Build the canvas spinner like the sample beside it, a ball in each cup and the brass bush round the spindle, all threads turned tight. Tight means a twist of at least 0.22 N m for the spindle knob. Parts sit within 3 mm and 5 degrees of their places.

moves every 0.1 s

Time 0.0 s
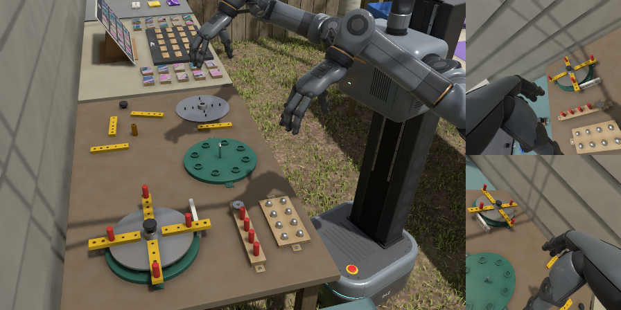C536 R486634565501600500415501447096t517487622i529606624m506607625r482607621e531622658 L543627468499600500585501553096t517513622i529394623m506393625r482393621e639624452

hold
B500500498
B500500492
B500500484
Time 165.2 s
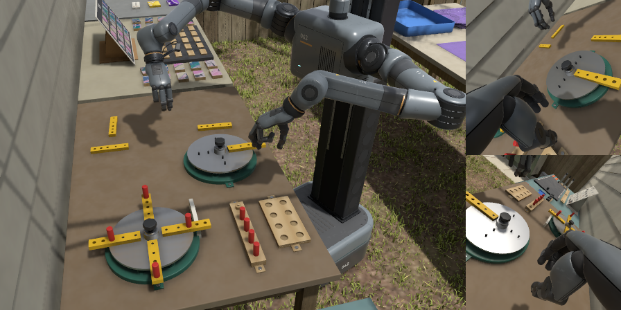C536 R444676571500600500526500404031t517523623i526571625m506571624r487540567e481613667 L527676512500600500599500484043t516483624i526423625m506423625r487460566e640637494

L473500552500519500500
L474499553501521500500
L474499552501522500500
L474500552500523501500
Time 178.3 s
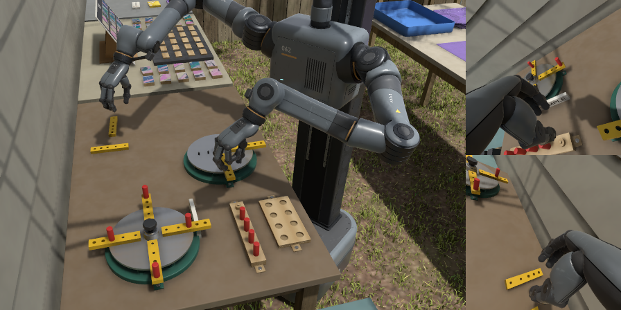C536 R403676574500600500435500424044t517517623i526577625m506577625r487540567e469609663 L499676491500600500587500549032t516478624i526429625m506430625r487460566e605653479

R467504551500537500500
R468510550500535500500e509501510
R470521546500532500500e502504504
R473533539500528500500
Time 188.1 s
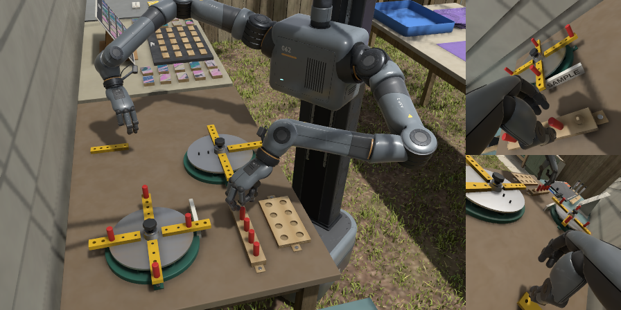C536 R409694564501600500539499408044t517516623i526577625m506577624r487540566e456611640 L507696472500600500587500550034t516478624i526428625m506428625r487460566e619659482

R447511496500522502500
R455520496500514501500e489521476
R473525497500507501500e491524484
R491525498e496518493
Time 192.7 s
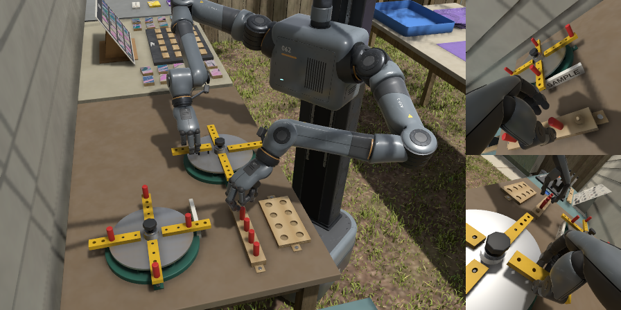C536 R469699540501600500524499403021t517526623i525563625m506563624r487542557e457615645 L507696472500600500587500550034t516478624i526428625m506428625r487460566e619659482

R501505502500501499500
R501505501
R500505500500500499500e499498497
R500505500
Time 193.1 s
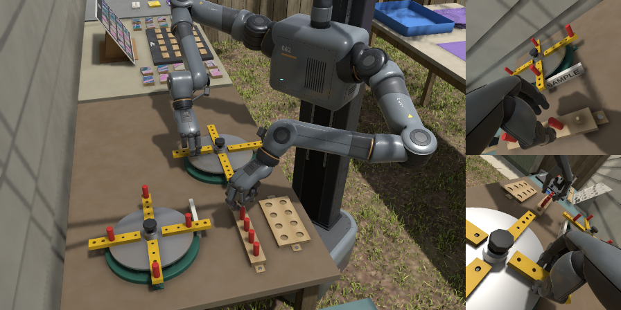C536 R469702540503600500524499403021t517526623i525563625m506563624r487542557e456616644 L507696472500600500587500550034t516478624i526428625m506428625r487460566e619659482

R500505500
R500506500
R500505500
hold
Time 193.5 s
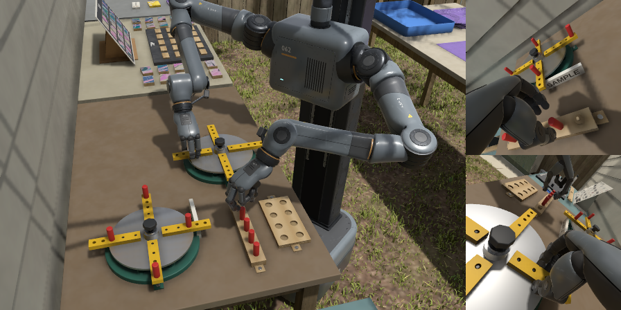C536 R469704540503600500524499403021t517526623i525563625m506563624r487542557e456616643 L507696472500600500587500550034t516478624i526428625m506428625r487460566e619659482

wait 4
R500501501
hold
hold
Rt502517496i499490497 L499509500500500499500t500497500i500503500m500501500
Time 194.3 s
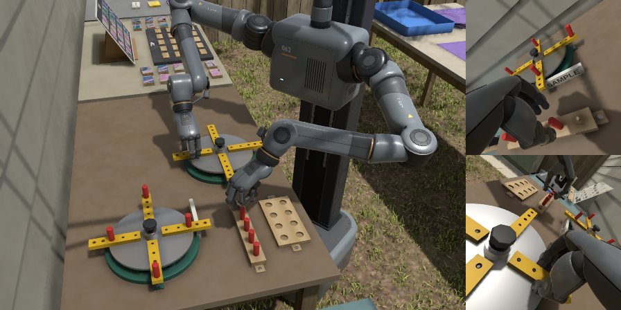C536 R469704540503600500524499403021t517526623i525563625m506563624r487542557e456616643 L507696472500600500587500550034t516478624i526428625m506428625r487460566e619659482

R500502500t501508499i500495499m500496499 L498518501t500493500i499507500m500505500
Rt500499500i500501500m500501500 L498518501m500505500
L499512500t500494500i499507500m500505500
Rt500498500i500502500m500502500 L500506500t500495500i499507500m500505500
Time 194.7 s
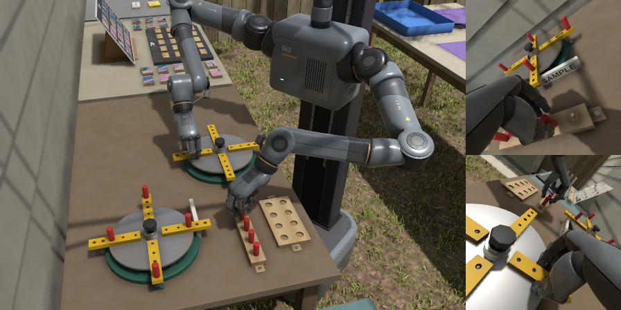C536 R469704540503600500524499403023t517525623i525565625m506565625r487542557e456616643 L507702472501600500587499550021t516472624i525436625m506433625r487460566e619662483

Rt500498500i500502500m500502500 Lt500495500i499507500m500505500
Rt500496500i500504500m500503500 Lt500495500i499507500m500505500
Rt500495500m500503500 Lt500494500i499508499m500505500
R500499501t500494500i500503500 Lt500499500i500503499m500505500
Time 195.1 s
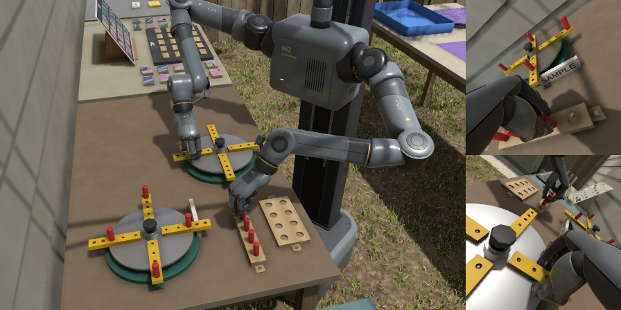C536 R469704540503600500524499403029t517522623i525568625m506568625r487542557e456616643 L507703472500600500587500550010t516467625i524443626m506440625r487460566e619662483

R500495501i500502500m500501500 Lm500505500
R499490500t500498500i500502500m500501500r500500501 Lt501495499i500504499m500501500
R500484500t500503501i500502500m500501500r500499505 Lt502488497i499507498m500502498r500500499
R500472500500500501500r500499505 Lt502483495i499509497m500504497r500500497
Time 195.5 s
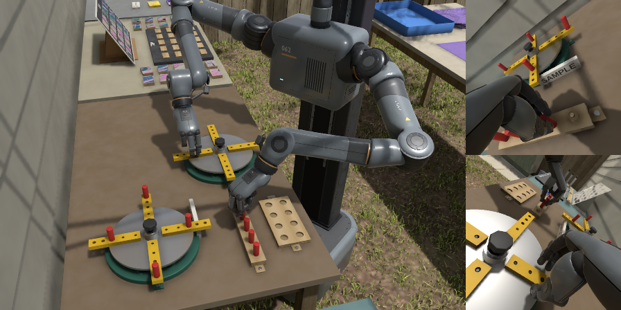C536 R469700540503600500524499403034t517520623i526570625m506569625r487542558e457615645 L507703472501600500587500550009t516467624i524443626m506441625r487460566e619662483

R500459499m500501500r500499505
R500450493500500501500t500502500r500499505 L500498500i499509497m500505498r500500497
R499449486501500502500r500499504 L500496500t502486496r500500497
R497465480 L500493499r500500497e500494497
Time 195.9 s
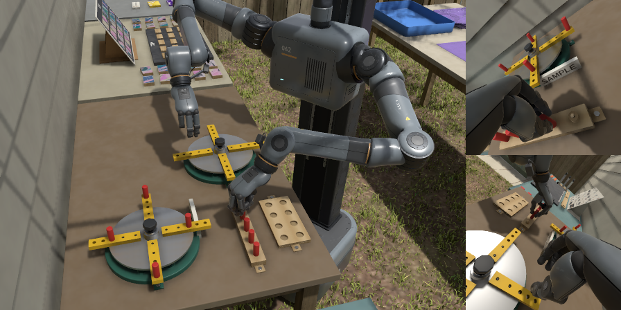C536 R468678536500600500524500403031t517523624i526571625m506570625r487540566e459610647 L507702472500600500587500550007t516466624i524444626m506441625r487460562e619662483

R497485477r500500501e493495479 L500489500
R497496484r500500501 L500480502500503500500r500500497
L500472507500508500500
L502472525500518500500
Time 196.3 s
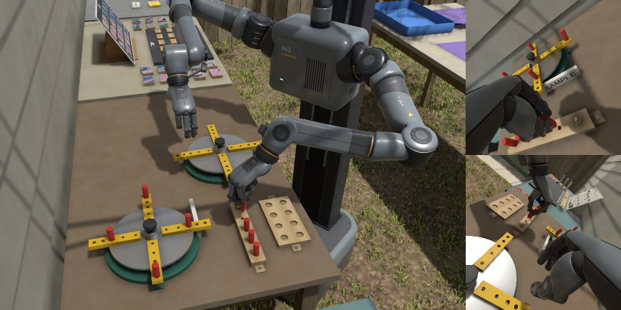C536 R467676531500600501524501403031t517523624i526571625m506570625r487540567e457608641 L507692475500600500591500542007t516466624i524444626m506441625r487460559e619657481

R501500501 L503477542500528500500r500499498
L504485547501533500500i499510497m500506498
L503493548501535500500t503484495i499510496m500507497r500499499
L503497546501536500500t503482494i499511496r500498499
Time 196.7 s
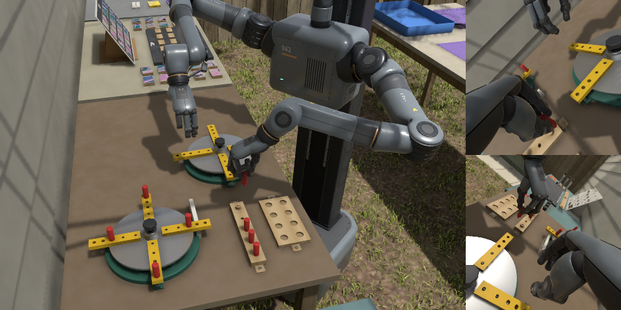C536 R467676531500600500524500403031t517523624i526571625m506570625r487540567e457608641 L509687495500600499600500493007t516466624i524444625m506441625r487459557e621653480

L503499544501536500500t503481494m500507497
L503499544501536500500i499511496
L503500544501536500500
L503500544501536500500
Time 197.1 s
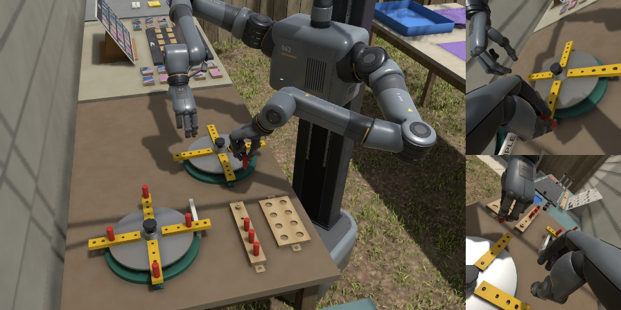C536 R467676531500600500524500403031t517523624i526571625m506570625r487540567e457608641 L510687514500600499582500442006t516465624i524444626m506441625r486457556e616653479

L503500545501536500500
L503500549501536500500
L503500552501535499500
L503501553501529499500
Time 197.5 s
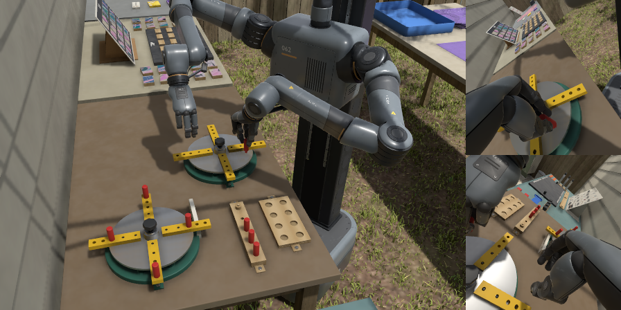C536 R467676531500600500524500403031t517523624i526571625m506570625r487540567e457608641 L512687536500600500541500409006t515465624i524444626m506441625r486457556e602655479

L504502551500522500500
L504504540500512500500t504484495i499510496
L502505526501504500500t503487496i499509497m500505498
L501504512
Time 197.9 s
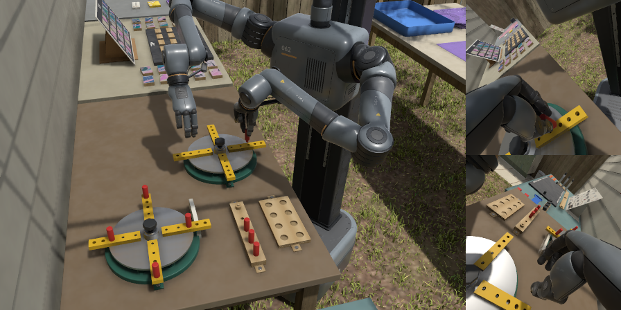C536 R467676531500600500524500403031t517523624i526571625m506570625r487540567e457608641 L513688552500600500525500403007t516466624i524444626m506441625r486457556e591658482

L501501503
hold
L500500500
hold
L501502500
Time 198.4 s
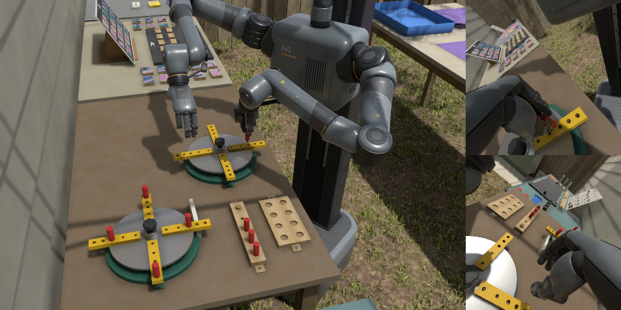C536 R467676531500600500524500403031t517523624i526571625m506570625r487540567e457608641 L514689552500600500526500403007t516466624i524444626m506441625r486457556e591658482

L501504500500500499500
L501505500500500498500
L501505501500500498500
L501506500
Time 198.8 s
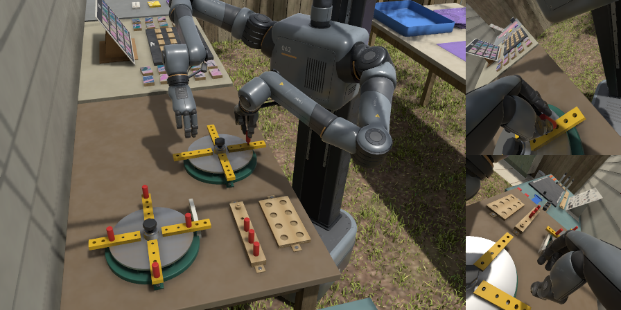C536 R467676531500600500524500403031t517523624i526571625m506570625r487540567e457608641 L514691552503600500526500403007t516466624i524444626m506441625r486457556e591659482

L501506500
L501505500
hold
hold
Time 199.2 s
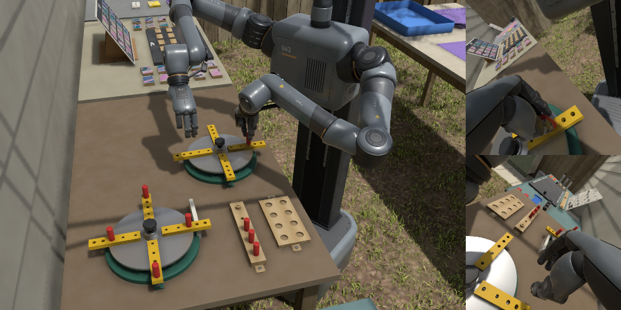C536 R467676531500600500524500403031t517523624i526571625m506570625r487540567e457608641 L514693552503600500526500403007t516466624i524444626m506441625r486457556e592660483

L500503500t502488497i499509497
L500505500t501495499i500504499m500502499
L500504500t500501500i500499500m500499500
hold
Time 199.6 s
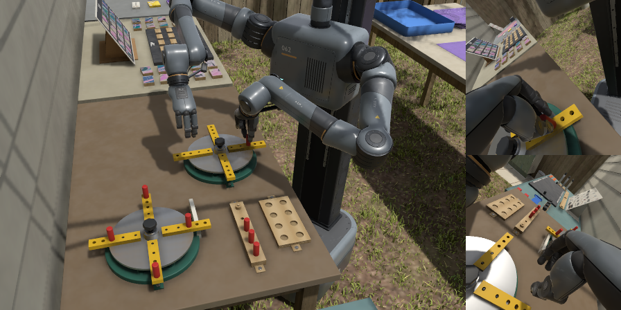C536 R467676531500600500524500403031t517523624i526571625m506570625r487540567e457608641 L514694552503600500526500403009t516467625i524443626m506441625r486457556e592660483

Lt500501500i500498500m500498500
Lt500502500i500498500m500498500
Lt500504500i500496500m500496500
L500499500
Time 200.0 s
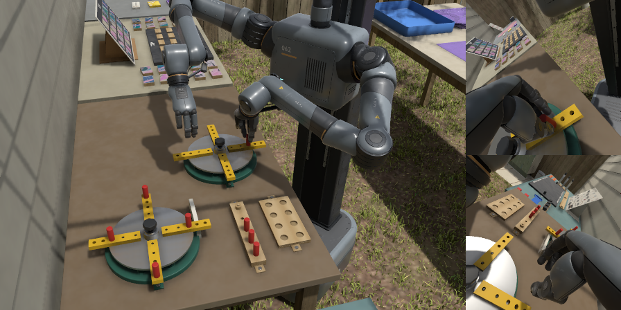C536 R467676531500600500524500403031t517523624i526571625m506570625r487540567e457608641 L514694552503600500526500403016t516470624i525440626m506437625r486457556e592660483

L500496500t501500499i500496499m500499500r500501504
L500493500t501498499i500498499m500502500r500503506e498493497
L500488500t501497499i500500499r500502507e497492497
L501483499r500501506
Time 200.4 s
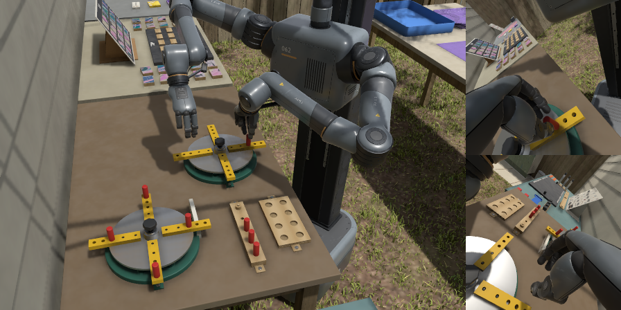C536 R467676531500600500524500403031t517523624i526571625m506570625r487540567e457609641 L514690552503600500526500403015t517469623i525438625m506438625r487460563e591658482

L504473496r500500504
L509466489
L521470475r500500501
L533480461500500500500r500500501
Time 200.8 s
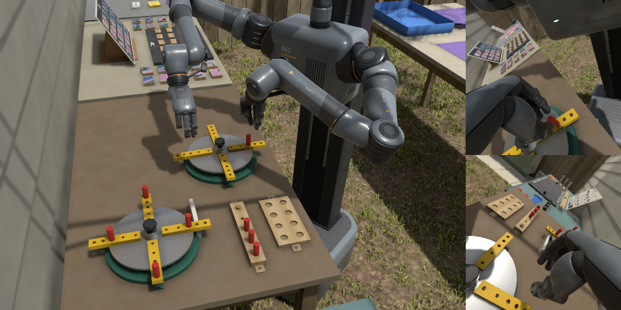C536 R467676531500600500524500403031t517523624i526571625m506570625r487540567e457609641 L519679546503600500526500403014t517468623i525438625m506438625r487460566e596653479

L539490455
L540496453500500500500
L540499453
L540500453500501500500e556484509
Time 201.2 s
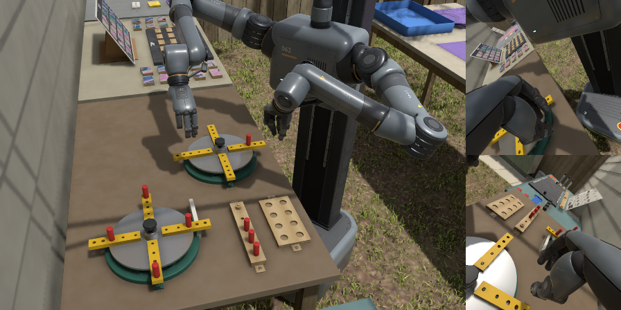C536 R467676531500600500524500403031t517523624i526571625m506570625r487540567e457609641 L538676523501600500526500404014t517468623i525438625m506438625r487460567e621649479

L540501453e552479512
L540501452e548480515
L540500452500500500500e542480518
L540500452e535478518
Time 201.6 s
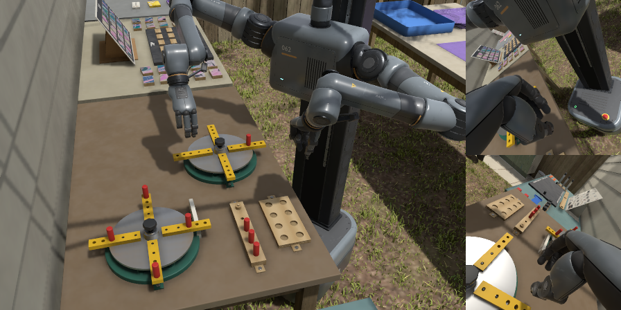C536 R467676531500600500524500403031t517523624i526571625m506570625r487540567e457608641 L553675505500600501526501403014t517468623i525438625m506438625r487460567e643640485

L539501454e529477516
L537501456
L530500464
L522501475
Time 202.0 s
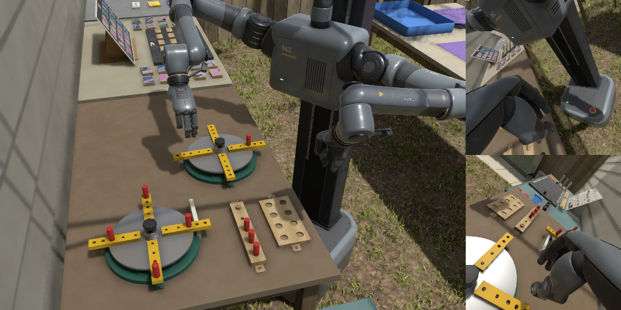C536 R467676531500600500524500403031t517523624i526571625m506570625r487540567e457609641 L569675485500600501526501403014t517468623i525438625m506438625r487460567e653631492

L511501486
L503500496499500500500
L500500500
hold
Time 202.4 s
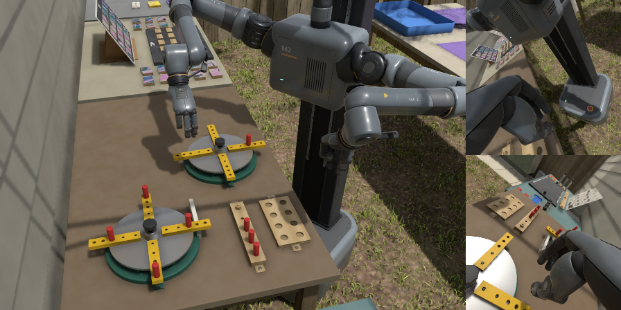C536 R467676531500600500524500403031t517523624i526571625m506570625r487540567e457609641 L571676483500600500526500403014t517468623i525438625m506438625r487460567e654630493

R501500498t500499500i500501500m500502500
R508500487500502500500
R517500473500504500500
R525500459500509500500
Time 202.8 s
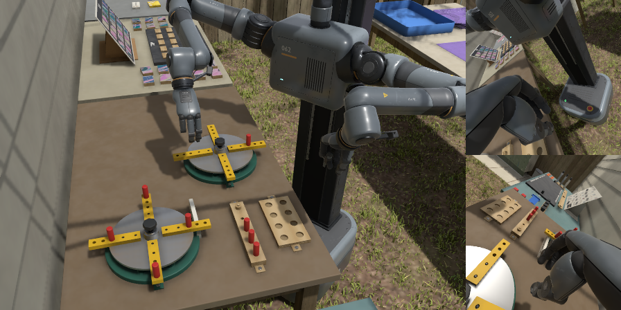C536 R471676525500600501521500402033t517522624i526572625m506572625r487540567e455609635 L571676483500600500526500403014t517468623i525438625m506438625r487460567e654630493

R531499451499514500500
R534499448499517501500e496501442
R534499448499519501500e502502437
R534499447499521500500e508504435
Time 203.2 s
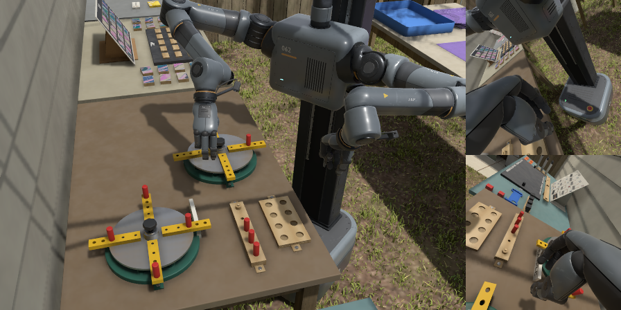C536 R487676500500600501493501400034t517522624i526572625m506572625r487540567e453610610 L571676483500600500526500403014t517468623i525438625m506438625r487460567e654630493

R534500447499522500500e516505432
R533500447499522500500e523505434
R533502447498521501500e531507435
R533508449499520501500e538509438
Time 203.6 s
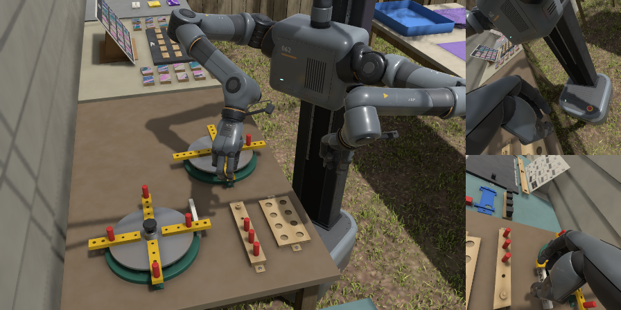C536 R501677476500600501461501408034t517522624i526572625m506572625r487540567e463612580 L571676483500600500526500403014t517468623i525438625m506438625r487460567e654630493

R532515452499518500500e543514443
R525530461499515500500e539519456
R516542473499512501500
R507541486499507501500
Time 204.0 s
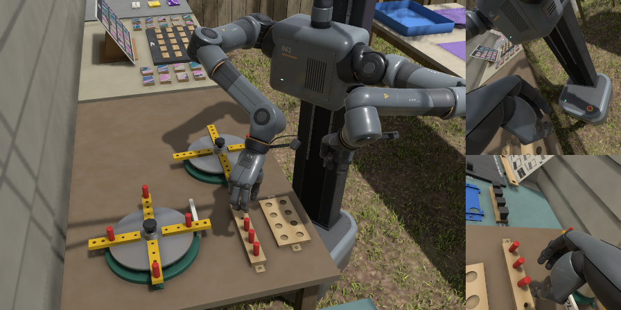C536 R511691461500600501443501418034t517522624i526572625m506572625r487540567e479620560 L571676483500600500526500403014t517468623i525438625m506438625r487460567e654630493

R501532496
R498517501
hold
R500501501
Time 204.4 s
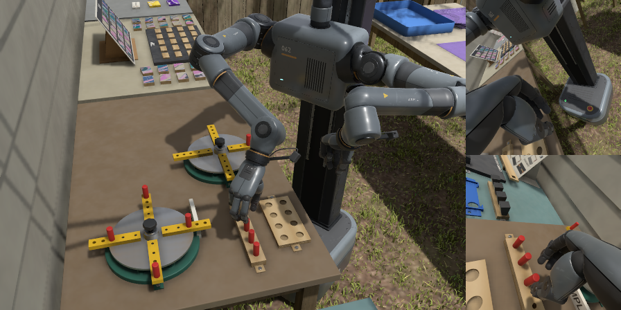C536 R511697461500600500442500418034t517522624i526572625m506572625r487540567e481626558 L571676483500600500526500403014t517468623i525438625m506438625r487460567e654630493

hold
R500501500t500504500i500496500m500497500
R499509501t500506500i499494500m500495500
R499517501t500506500i499494500m500495500
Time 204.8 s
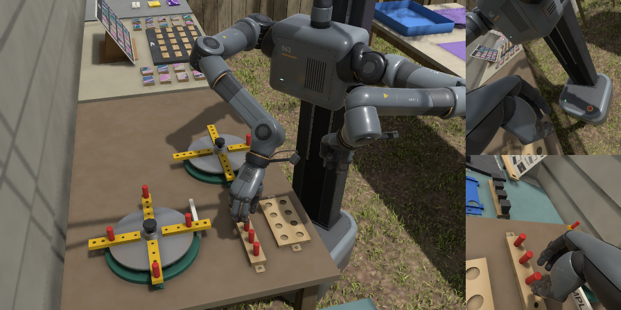C536 R511699461500600500443500418028t517525624i525569625m506570625r487540567e481627558 L571676483500600500526500403014t517468623i525438625m506438625r487460567e654630493

R500517501t500505500i499493500m500495500
R500512501t500505500i499493500m500495500
R500506500t500505500i499493500m500495500
Rt500505500i499493500m500495500
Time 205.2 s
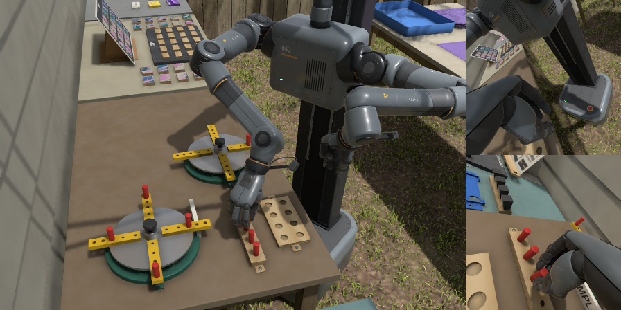C536 R511705461500600500443500418012t517532624i525559625m506563625r487540567e481630558 L571676483500600500526500403014t517468623i525438625m506438625r487460567e654630493

Rt500505500i499493500m500495500
Rt500501500i500498499m500495500
Rm500494500
Rt501507498i499494498m500498499
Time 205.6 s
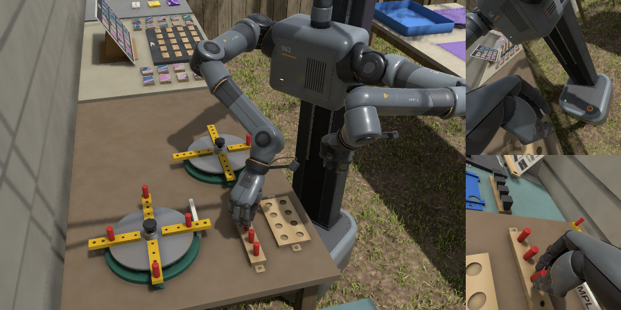C536 R511705461500600500443500418009t516532624i524557625m506558625r487540567e481630558 L571676483500600500526500403014t517468623i525438625m506438625r487460567e654630493

Rt501514496i499491498m500498498r500500497
Rt501516495i499491498m500497497
Rt502514496m500495498r500500497
Rm500494497r500500497
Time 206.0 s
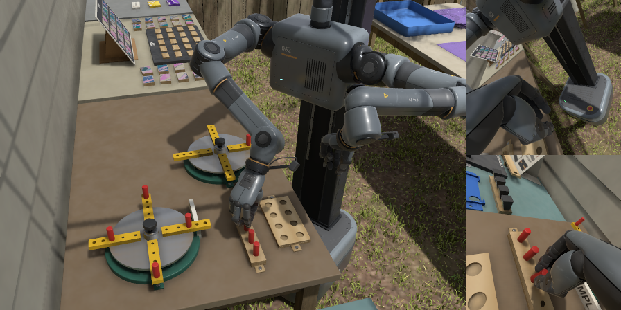C536 R511705461500600500443500418007t516534624i524556626m506559625r487540563e481630558 L571676483500600500526500403014t517468623i525438625m506438625r487460567e654630493

R499498501r500500497e500494500
R499496501r500500497e498495501
R500492500t502514496i499491497r500500497e499495501
R501489501
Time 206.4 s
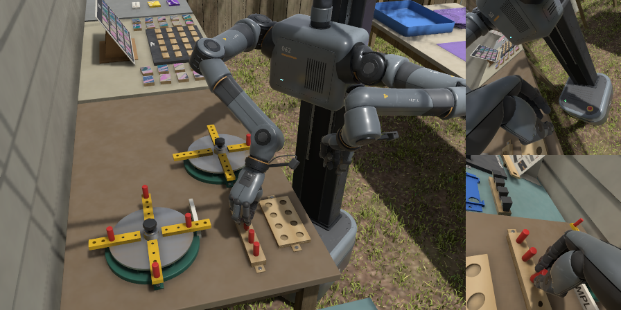C536 R511702461500600500443500418006t516534624i524555626m506559624r487540559e481628558 L571676483500600500526500403014t517468623i525438625m506438625r487460567e654630493

R499480502500498500500r500501498
R497472506500496500500t502515495r500501498
R488471521500492500500
R479476536500487500500e462479537
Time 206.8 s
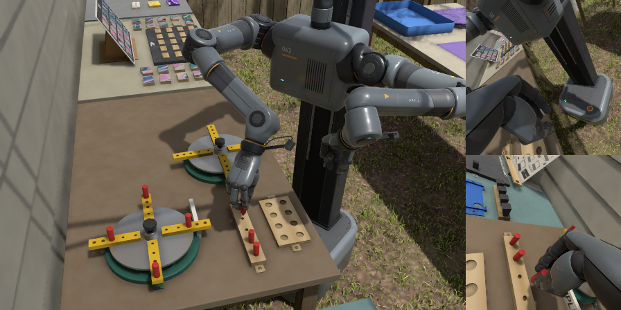C536 R507691467500600500450499413006t516535624i524555626m506559624r487541557e475622563 L571676483500600500526500403014t517468623i525438625m506438625r487460567e654630493

R473485545500482500500t503515495m500493497r500501499e458482548
R471493549501480500500t503517494i499490496e461486554
R471498550501478499500m500492497r500501499e466489559 L500500500
R471500550501476499500
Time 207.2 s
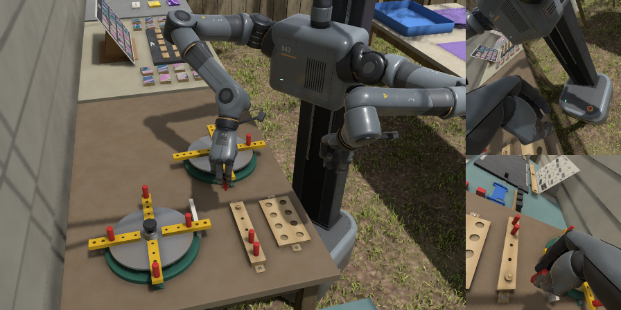C536 R495688488500600499480499402006t516535624i524555625m506559625r486542556e459615587 L571676483500600500526500403014t517468623i525438625m506438625r487460567e654630493

R471501551501476500500
R471501551501476500500
R471501550501476500500
R472502550502477500500e501483551
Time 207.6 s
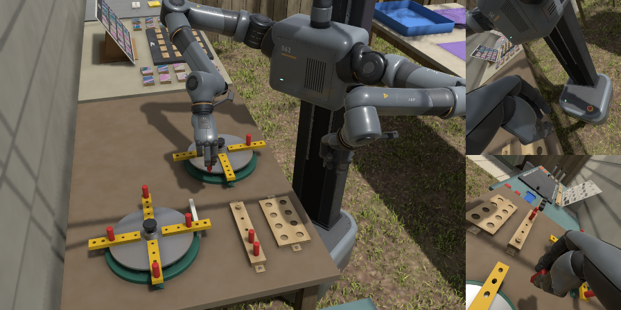C536 R483688511500600499515499401006t516535624i524555625m506559625r486542556e452612613 L571676483500600500526500403014t517468623i525438625m506438625r487460567e654630493

R472502550501479500500
R471501549501482499500
R472501548501485499500
R474502545501489500500
